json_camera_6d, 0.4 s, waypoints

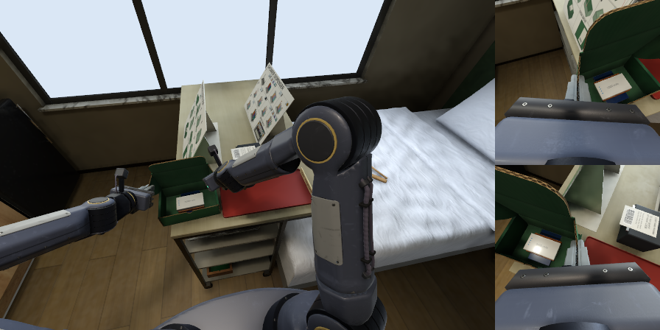R -119 41 753, -37 5 93, 79 -51 34, 2. L -340 81 715, 7 -18 98, 98 20 -4, 2. Base. Head -12 47. Camera 727, 0 -68 -73
{"right": {"position": [-0.119, 0.041, 0.753], "rotation": [-0.495, -0.856, -0.149, 0.788, -0.514, 0.339], "gripper": 0.002}, "left": {"position": [-0.340, 0.081, 0.715], "rotation": [0.189, -0.963, -0.191, 0.979, 0.200, -0.036], "gripper": 0.002}, "base": [0.000, 0.000, 0.000], "head": [-0.210, 0.820]}

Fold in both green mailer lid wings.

{"right": {"position": [-0.128, 0.055, 0.750], "rotation": [-0.275, -0.945, -0.175, 0.925, -0.309, 0.220], "gripper": 0.000}, "left": {"position": [-0.326, 0.092, 0.716], "rotation": [-0.005, -0.957, -0.290, 0.993, -0.039, 0.109], "gripper": 0.000}, "base": [0.000, 0.000, 0.000], "head": [-0.211, 0.820]}
